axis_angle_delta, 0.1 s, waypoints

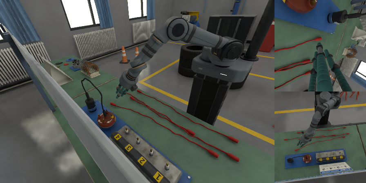R 563 -377 117, 17 -55 -82, 81 -40 43, 32. Base. Camera 938 231 619, -55 -61 -57, -71 70 -7

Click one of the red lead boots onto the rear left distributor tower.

position: 0.4 -0.9 -1.5; rotation: -0.68 0.45 0.57 9.6
base: 0.0 0.1 0.0
